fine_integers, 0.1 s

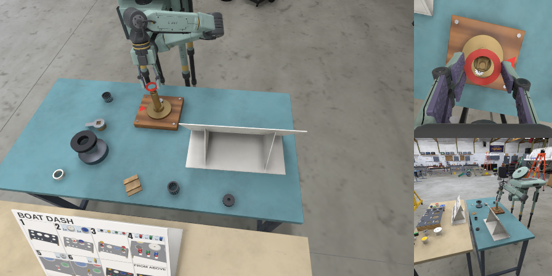R 550 95 201, 27 5 -96, 19 -98 0, 51. Base. Camera 1204 422 858, -52 -8 -85, -10 99 -3
54961,9538,20135,-30758,-2886,-4230,5109,0,0,0

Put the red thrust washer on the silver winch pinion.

54961,9538,18035,-30789,-2900,-4349,4553,-15,-20,-2
